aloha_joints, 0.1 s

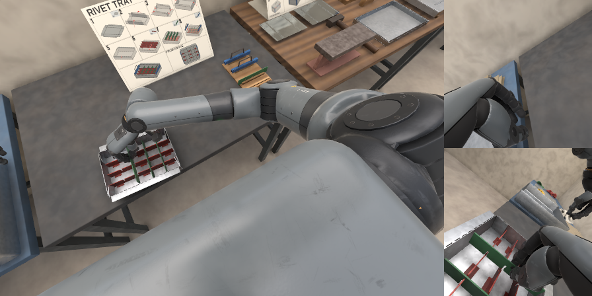R joints 43 25 -64 93 70 -49 -30, 472 116 852, -1 11 -99, 0 99 11, 0, tips 17 42 123, 24 54 124, 6 53 124, -14 43 57. L joints 41 86 -66 106 44 -44 71, 597 414 949, 0 0 -100, -96 -28 0, 12, tips 16 -32 123, 25 -61 125, 6 -61 125, -13 -40 67. Torso joints 725. Base. Camera 102 -30 1457, 36 -21 -91, -50 -87 0
[0.714, 1.505, -1.153, 1.842, 0.764, -0.763, 1.245, 0.13, 0.016, -0.032, 0.123, 0.025, -0.061, 0.125, 0.006, -0.061, 0.125, -0.013, -0.040, 0.067, 0.750, 0.444, -1.116, 1.631, 1.217, -0.856, -0.515, 0.00, 0.017, 0.042, 0.123, 0.024, 0.054, 0.124, 0.006, 0.053, 0.124, -0.014, 0.043, 0.057, 0.725, 0.000, 0.000, 0.000]

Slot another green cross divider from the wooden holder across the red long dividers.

[0.714, 1.505, -1.153, 1.842, 0.764, -0.762, 1.244, 0.13, 0.016, -0.032, 0.123, 0.024, -0.061, 0.125, 0.006, -0.061, 0.124, -0.013, -0.040, 0.066, 0.739, 0.430, -1.126, 1.603, 1.213, -0.837, -0.535, 0.00, 0.023, 0.076, 0.104, 0.022, 0.035, 0.115, 0.006, 0.035, 0.113, -0.014, 0.043, 0.057, 0.725, 0.000, 0.000, 0.000]
